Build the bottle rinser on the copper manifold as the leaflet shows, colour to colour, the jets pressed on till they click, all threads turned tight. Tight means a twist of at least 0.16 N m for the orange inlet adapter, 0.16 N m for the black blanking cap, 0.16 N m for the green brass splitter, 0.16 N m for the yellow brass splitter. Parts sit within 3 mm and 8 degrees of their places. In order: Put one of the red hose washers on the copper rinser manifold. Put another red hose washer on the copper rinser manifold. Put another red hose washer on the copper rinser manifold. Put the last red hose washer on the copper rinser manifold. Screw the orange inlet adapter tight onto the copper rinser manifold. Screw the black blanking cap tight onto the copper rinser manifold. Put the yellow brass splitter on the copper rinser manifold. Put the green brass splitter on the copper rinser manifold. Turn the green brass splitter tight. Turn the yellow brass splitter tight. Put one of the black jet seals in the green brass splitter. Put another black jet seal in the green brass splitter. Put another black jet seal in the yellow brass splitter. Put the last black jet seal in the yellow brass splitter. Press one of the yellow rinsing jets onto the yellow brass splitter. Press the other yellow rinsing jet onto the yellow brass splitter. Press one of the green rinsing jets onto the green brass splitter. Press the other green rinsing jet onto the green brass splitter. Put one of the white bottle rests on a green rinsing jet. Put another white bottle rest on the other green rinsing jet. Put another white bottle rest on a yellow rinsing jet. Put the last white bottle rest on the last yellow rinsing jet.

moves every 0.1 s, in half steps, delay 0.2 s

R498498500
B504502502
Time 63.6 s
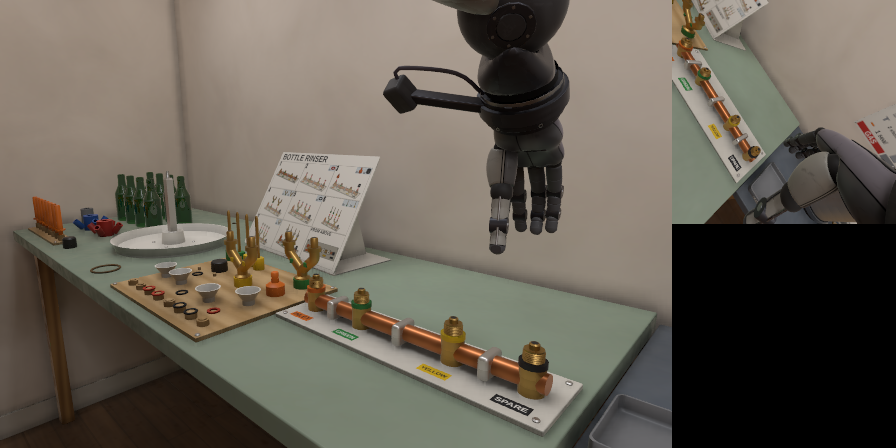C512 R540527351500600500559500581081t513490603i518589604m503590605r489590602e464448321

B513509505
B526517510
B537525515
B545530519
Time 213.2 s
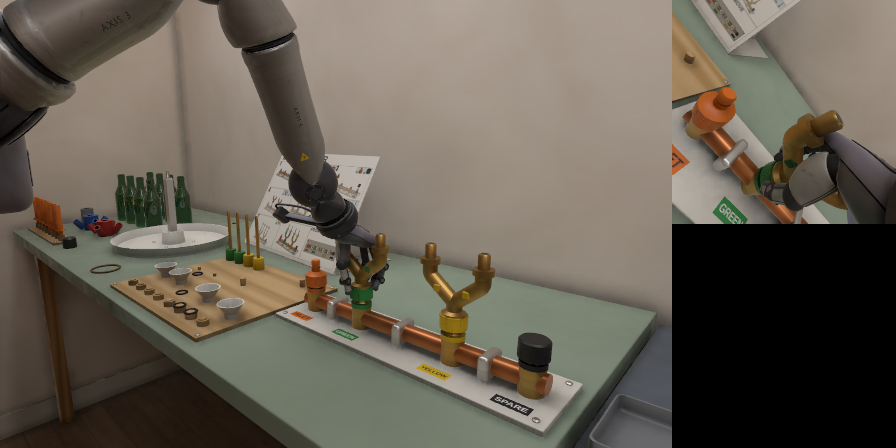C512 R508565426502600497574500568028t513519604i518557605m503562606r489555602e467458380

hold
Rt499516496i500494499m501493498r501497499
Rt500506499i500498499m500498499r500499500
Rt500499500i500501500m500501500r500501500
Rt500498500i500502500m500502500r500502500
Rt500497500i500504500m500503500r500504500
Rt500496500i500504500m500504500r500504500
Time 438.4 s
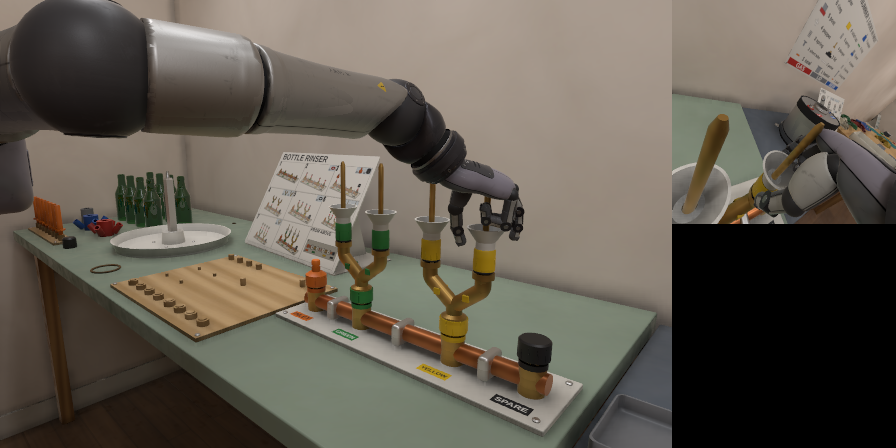C512 R547535387517594529598487484037t512505605i513572606m506538557r492534551e459493328

hold
Rr500500501
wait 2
R500484502
R498470500
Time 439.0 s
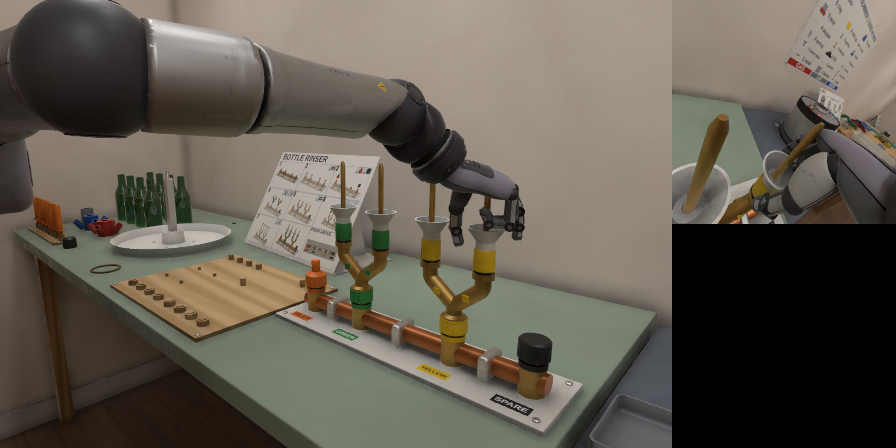C512 R547535387517594529598487484039t512504605i513574606m506536562r492534555e459493328

R498456494
R494448484
R495442466
R489440448498500502500
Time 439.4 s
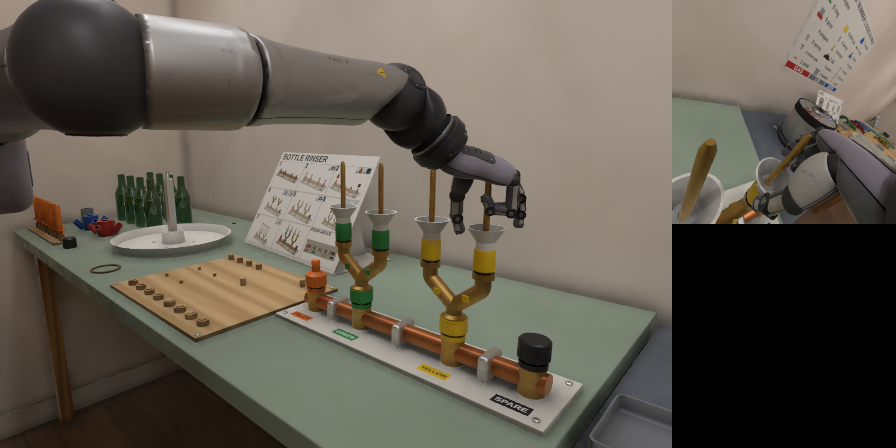C512 R547530386518594529598487484039t512504605i513574606m506536562r492534555e458492327

R475444434492500506500
R455450427484500510500
R435454429474498514500
R423456433468498517500
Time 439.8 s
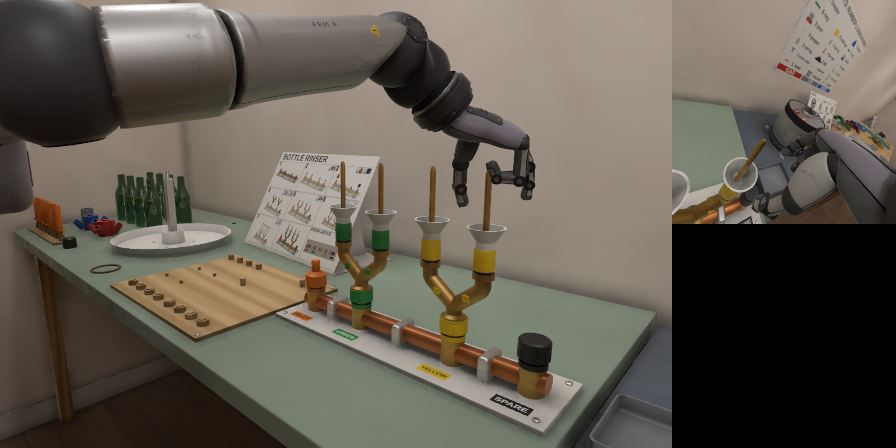C512 R544520376516595527598488484039t512504605i513574606m506536562r492534555e455493324

R417462435466500519500e470504476
R421468439470500520500
R435480449478502516500
R455490461486500510500
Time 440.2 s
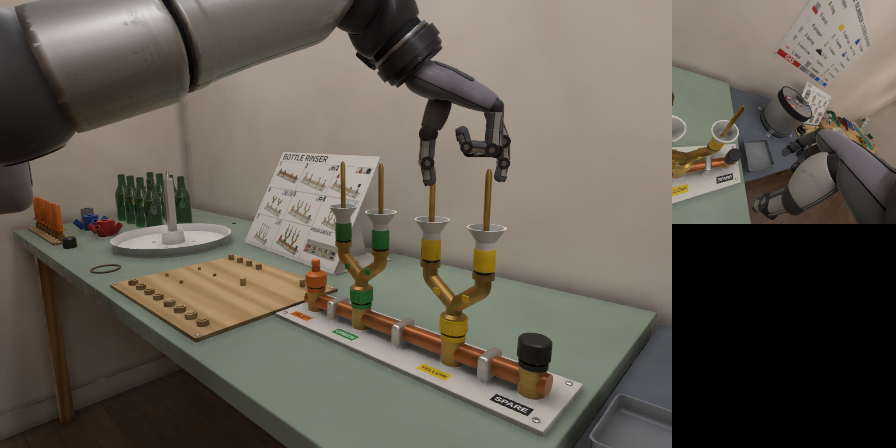C512 R530513363506599509599495486039t512504605i513574606m506536562r492534555e449496319

R474496480
R488498492496500502500
hold
hold
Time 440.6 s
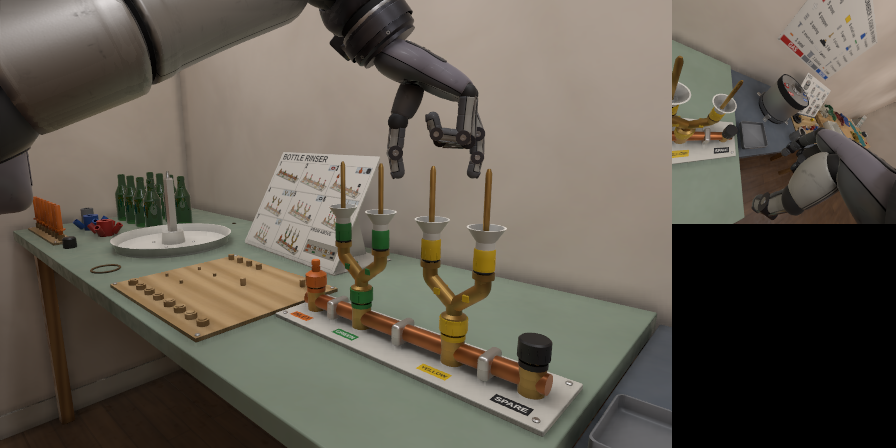C512 R523511356501600501599499486039t512504605i513574606m506536562r492534555e444497316

hold
hold
hold
hold
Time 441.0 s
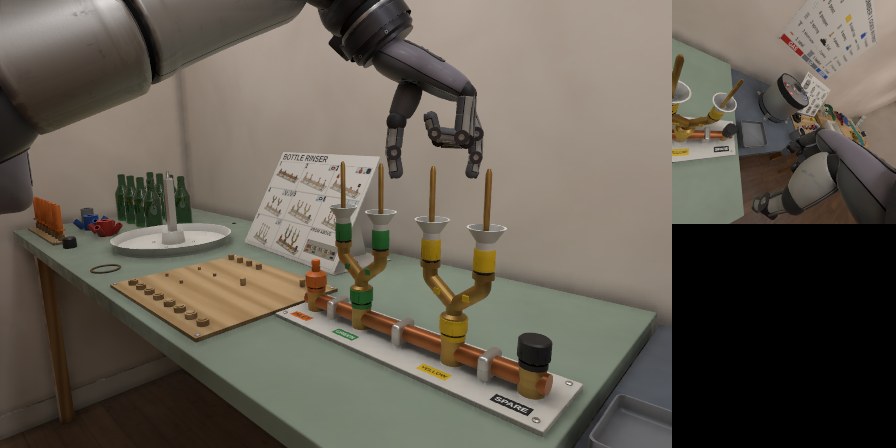C512 R522511356500600500599500486039t512504605i513574606m506536562r492534555e444497316

hold
hold
hold
hold
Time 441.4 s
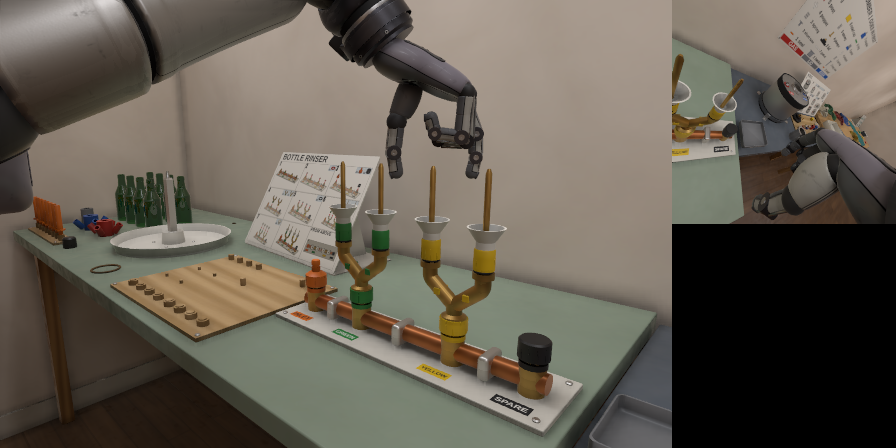C512 R522511356500600500599500486039t512504605i513574606m506536562r492534555e444497316

done
